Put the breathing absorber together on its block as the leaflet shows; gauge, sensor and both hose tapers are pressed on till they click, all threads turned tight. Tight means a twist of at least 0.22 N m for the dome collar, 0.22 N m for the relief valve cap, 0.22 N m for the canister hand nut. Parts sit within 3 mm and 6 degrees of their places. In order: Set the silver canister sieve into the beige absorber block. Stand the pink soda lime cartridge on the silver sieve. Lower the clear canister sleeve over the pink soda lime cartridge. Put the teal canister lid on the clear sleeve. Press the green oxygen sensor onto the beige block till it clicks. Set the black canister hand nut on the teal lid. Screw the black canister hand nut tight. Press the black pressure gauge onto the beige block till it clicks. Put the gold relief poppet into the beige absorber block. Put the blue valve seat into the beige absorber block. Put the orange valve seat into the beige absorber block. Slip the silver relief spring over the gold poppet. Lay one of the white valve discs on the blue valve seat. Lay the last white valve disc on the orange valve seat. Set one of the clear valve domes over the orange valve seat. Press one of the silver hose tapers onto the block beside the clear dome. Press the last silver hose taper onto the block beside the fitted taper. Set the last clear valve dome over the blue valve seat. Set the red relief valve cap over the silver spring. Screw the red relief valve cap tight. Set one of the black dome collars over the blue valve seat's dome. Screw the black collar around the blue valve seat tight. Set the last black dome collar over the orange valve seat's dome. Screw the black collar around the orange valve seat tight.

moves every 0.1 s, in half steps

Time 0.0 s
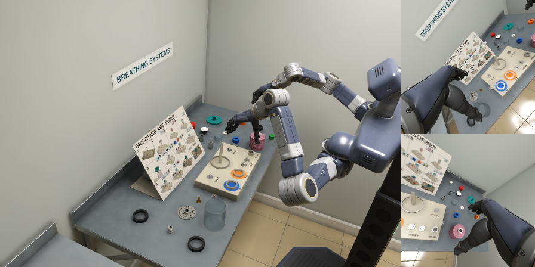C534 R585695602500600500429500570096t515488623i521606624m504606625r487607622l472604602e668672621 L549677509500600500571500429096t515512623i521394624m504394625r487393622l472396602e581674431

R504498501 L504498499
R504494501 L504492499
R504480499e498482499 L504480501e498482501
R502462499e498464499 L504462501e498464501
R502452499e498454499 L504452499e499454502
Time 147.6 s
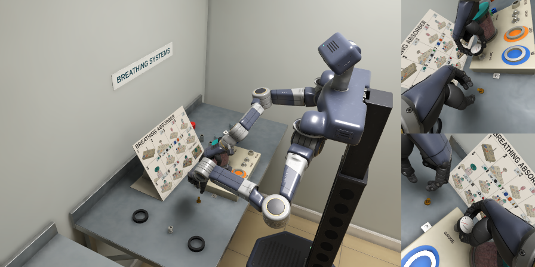C534 R521753550500600500401500513040t515519624i524574626m506575625r489543556l478542551e586693616 L509752513500600500523500403020t515470624i524436625m506436625r490460566l479461559e570704436

R502506501
R504508501500498500500
R504508501
R502508501
R502506501
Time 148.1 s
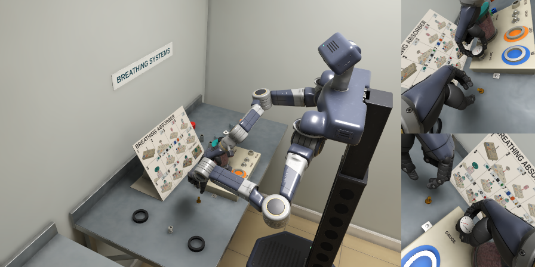C534 R521756550500600500401500512040t514519624i524574626m506575625r489543556l478542551e586694615 L509752513500600500523500403020t515470624i524436625m506436625r490460566l479461559e570704436

hold
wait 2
R504500501t504536488i497481495m500483494
Rt506547480i497475492m499477491
R502504501t506548479i497474492m499476491
R501506502t506549478i497472491m499474490
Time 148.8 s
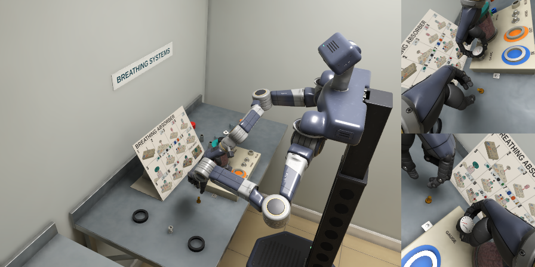C534 R521757550500600500401500512039t514520624i524574626m506575625r489543556l478542551e586695615 L509752513500600500523500403020t515470624i524436625m506436625r490460566l479461559e570704436

R504508501
R502508501
R502510501
R504512501
R503518503
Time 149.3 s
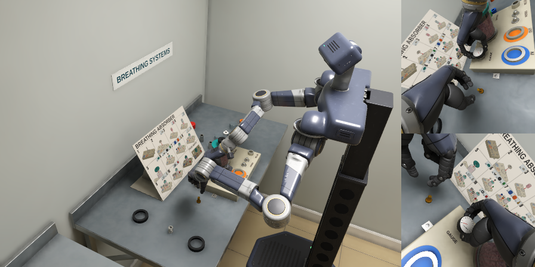C534 R521758550500600500401500512039t513520624i525573626m506574625r489543556l478542551e587696615 L509752513500600500523500403020t515470624i524436625m506436625r490460566l479461559e570703436

R503524503
R503528503t508549477
R503530503
R503530503
R503530503
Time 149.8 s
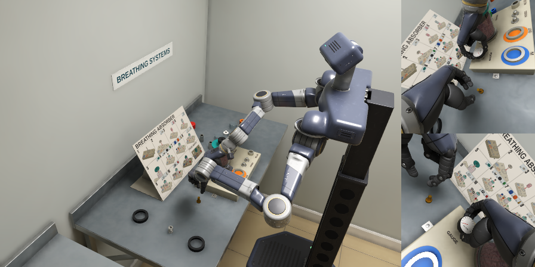C534 R520759549499600500401499512039t513519624i525572625m506573624r489543556l478542551e587696615 L509752513500600500523500403020t515470624i524436625m506436625r490460566l479461559e569704437

hold
hold
R505518503t506544483i497478494m500479493e500498500
R505508503t506540486i497481495m500482494
R504502501t505537488i497482495m500483495
R504498501t505534490i497483496m499484496r500501500
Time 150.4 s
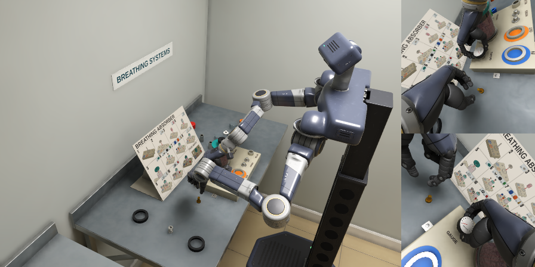C534 R520758549500600500401500512039t513518624i525572625m506574625r489543556l478542551e586695615 L508752513500600500523500403020t515470624i524436625m506436625r490460566l479461559e570704437

R504496501t504533491i497484496m499485496
R504496501t504532492i497485497
Rt504531492m500486496
Rt503523495i499489498m500489497
R503498503t501508499i500496499m500496499
R503500503t500499500i500501500m500501500
Rt500498500i500502500m500502500
Rt500497500i500503500m500503500
Rt500496500i500504500m500504500
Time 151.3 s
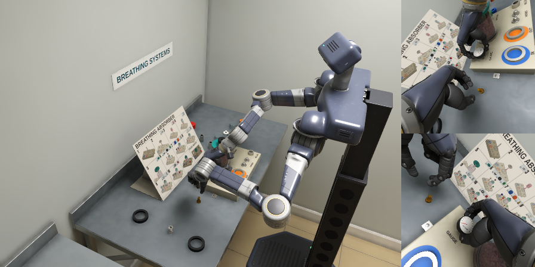C534 R521758550500600500401500512045t513516625i525576626m506577625r490543556l478542551e586695615 L509752513500600500523500403020t515470624i524436625m506436625r490460566l479461559e570703436

Rt501493500i499507500m500507500r500498503l501498503
Rt501496500i499505500m500504500r500499503l500499503
Rt501499500r500498506l500499504
R502496499t501501500m501499500r500499503l500499502 L501500502
R504484499l501498504 L500512506
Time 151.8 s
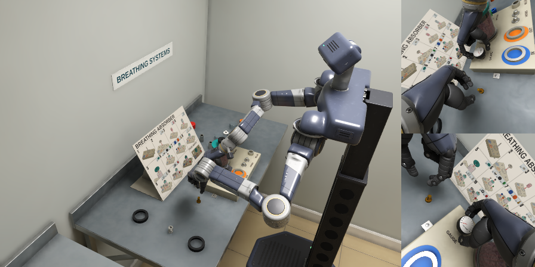C534 R521758550500600500401500512056t514511625i524582626m506582625r490541561l478541555e586695615 L509752513500600500523500403020t515470624i524436625m506436625r490460566l479461559e570703437

R504464501t501501500r500500502l501499504 L499526512504500501500
R501438502 L497542518506500502500
R501416502t500503500i500497500m500498500r500499504e490458506 L496552522508500502500
R502402501500498500500t500507499m500497499r500499502e490446508 L497546520
R503394503500496500500t500503500m500498500r500500502e492444508 L498532514503500503500
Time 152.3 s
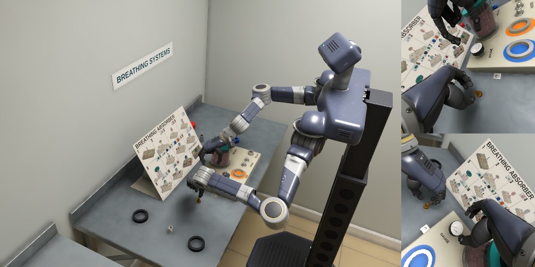C534 R521740550500600500401500511050t515514624i524580626m506579625r490540565l478539559e585686617 L507763518499600505523505403020t515470624i524436625m506436625r490460566l479461559e570711441

R509394515500496500500t501508499i500496499m500495499r500501500e499448518 L500514506
R515400529t500498500i500500499m500500501r500500501 L503502503
R529426555500496500500t500498500i500501500m500501500
R539456580
R546488594500498500500e555502582
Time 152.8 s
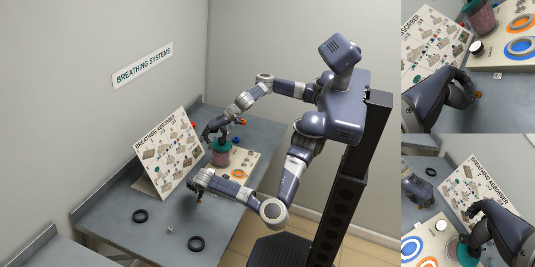C534 R525719558500600500400500508048t515516624i524579625m507578625r490540566l478539559e590677629 L507765518498600506523506403020t515470624i524436625m506436625r490460566l479461559e571712441

R547510597500496500500e565508583
R547522597501496498500e573514579
R545524596501496498500e580522572
R546524594e590524569
R548526595500498500500e594524559
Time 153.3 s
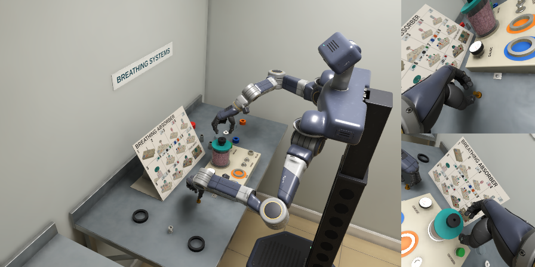C534 R536722585500600500400500505049t515515624i524579625m507579625r490540566l478539559e611681650 L507765519498600506523506403020t515470624i524436625m506436625r490460566l479461559e571712441

R547524597500496500500e599522550
R545524596e602520543 L502498501
R545524596500498500500e603518533
R546524594500498500500e605518525
R546524594500496500500e603514516
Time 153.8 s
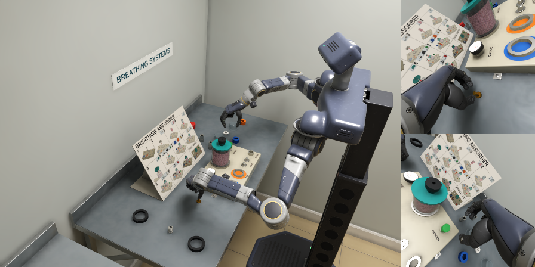C534 R548730611500600500400500502049t515515624i524579625m507579625r490540566l478539559e639687661 L507765519498600506523506403020t515470624i524436625m506436625r490460566l479461559e571712441

R545526596
R545526596501498498500
R546524594500496500500
R545524596500496500500e575506490
R545524596e565502490
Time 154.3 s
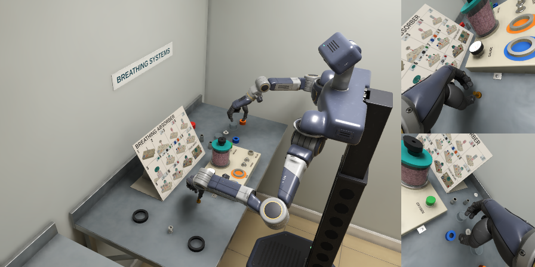C534 R560737637500600500400500499049t515515624i524579625m507579625r490540566l478539559e664691660 L507765519498600506523506403020t515470624i524436625m506436625r490460566l479461559e571712441

R545524596502496501500e553506487
R546524594
R546524594500496500500
R544526594
R541530589e517514490
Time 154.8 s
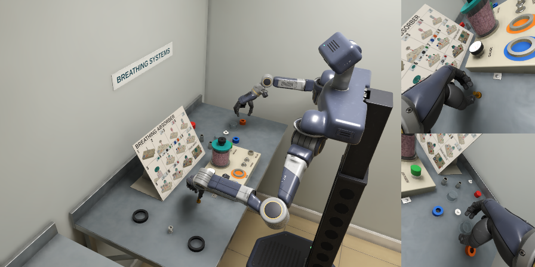C534 R574744666500600499400500496049t515515624i524579625m507579625r490540566l478539559e676695656 L507765519498600506523506403020t515470624i524436625m506436625r490460566l479461559e571712441

R538532578502496501500e508512494
R527530555
R517524531
R509512515
hold
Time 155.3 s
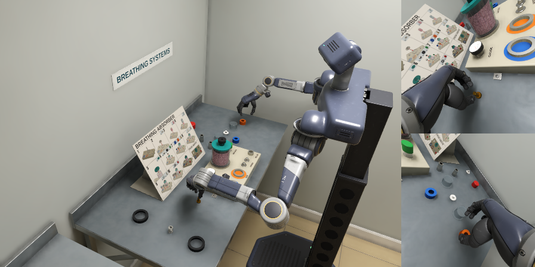C534 R580752680500600500400500494049t515515624i524579625m507579625r490540566l478539559e678698655 L507765519498600506523506403020t515470624i524436625m506436625r490460566l479461559e571712441

hold
hold
R501500498
hold
R499500496
hold
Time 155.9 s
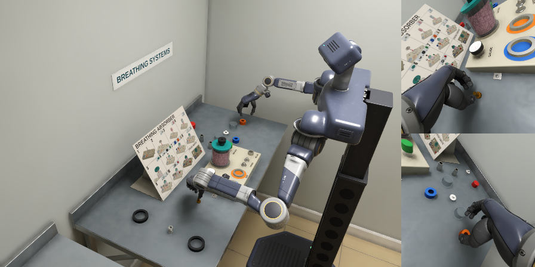C534 R580752679500600500400500494049t515515624i524579625m507579625r490540566l478539559e677698655 L507765519498600506523506403020t515470624i524436625m506436625r490460566l479461559e571712441

hold
hold
L502512499
L503524497t500496500i500503500m500504500
L503528497t500495500i500504500m500505500
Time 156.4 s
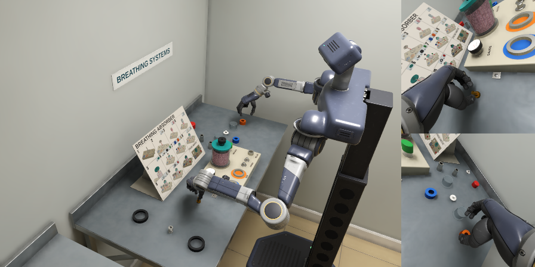C534 R579752679500600500400500494049t515515624i524579625m507579625r490540566l478539559e677698655 L507768519498600506523506403019t515470624i524436625m506436625r490460566l479461559e571713442

L501524498t500495500i500504500m500505500
L502514501t500496500i500504500m500505500
Lt500496500i500504500m500505500
Lt500496500i500504500m500505500
Lt500498500i500505500m500503500
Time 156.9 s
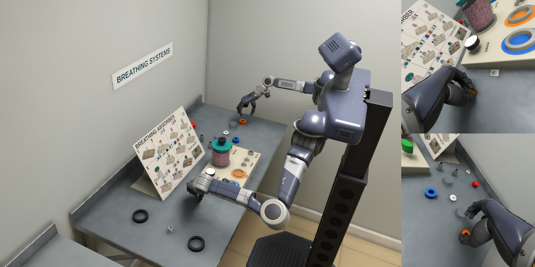C534 R579752679500600500400500494049t515515624i524579625m507579625r490540566l478539559e677698655 L507771519498600506523506403005t515464625i524443625m506444626r490460566l479461559e572715443

L501498498t500501500i500505500m500500499
Li500505500
Lt500494499i499501500m500503499
Lt501488496i499502498m500506498r500500498l500500498
L502496499t501486496r500500497l501500497e497492497
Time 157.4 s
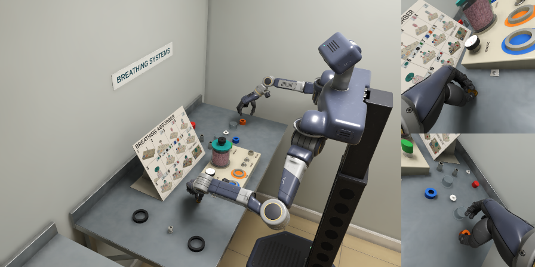C534 R579752679500600500400500494049t515515624i524579625m507579625r490540566l478539559e677698655 L507771519498600506523506403003t515463625i524446626m507445625r490460566l479461559e572715443

L502482499t501488496i499504498m499506498
L502464499r500500497l501499497
R502500499 L504440501i498505498m499507497r500500497
L509418506l500500498e488464482
L528410518m500507497r500500497l500500498e489460480
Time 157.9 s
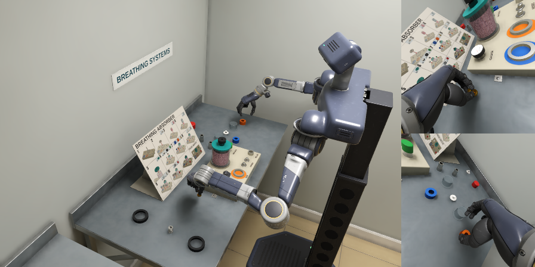C534 R579752679500600500400500494049t515515624i524579625m507579625r490540566l478539559e677698654 L507761519498600506523506403001t516462624i524445625m506445626r490460561l479460555e570709440

L548414531e492466483
L565436546t500488496i499506498m500508496r500499497l500499498e495478488
L578458557t500487495l500499498e495488497
L585478561t500486495e493496502
L587488564r500499499l500499499e489504510
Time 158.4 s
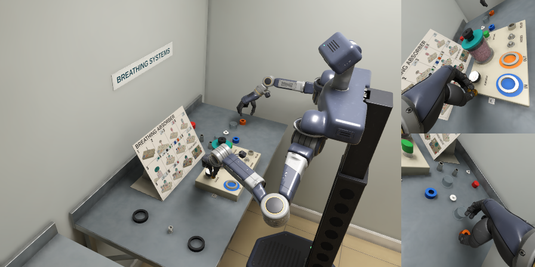C534 R579752679500600500400500494049t515515624i524579625m507579625r490540566l478539559e677698655 L525744532498600505523506403001t516461624i524446625m506445625r490459557l478459552e569704437

L586494568m499509496l500499499e478510519
L583494569e469514531
L582494573t499487495r499499499e460520543
L580494574e454526558
L575496577e450530574
